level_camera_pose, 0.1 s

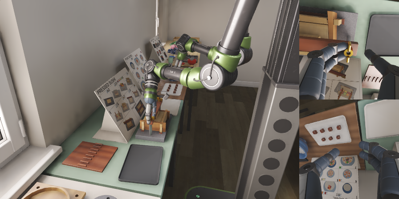R 194 418 1433, -17 96 24, -38 17 -91, 39, tips 0 -29 145, 12 28 146, -12 28 146. L 6 509 922, 0 100 0, -22 0 -98, 36, tips 0 41 145, 12 -13 146, -12 -12 147. Base. Camera 1428, 0 41 91, 100 0 0
R549604608483596524462517409039t500500500i500500500m500500500 L502627480500600500478500402036t500500500i500500500m500500500 B500500500

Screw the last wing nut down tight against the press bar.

R549604608483596524462517409040 L502627480500600500463500407035i500505500m500500499
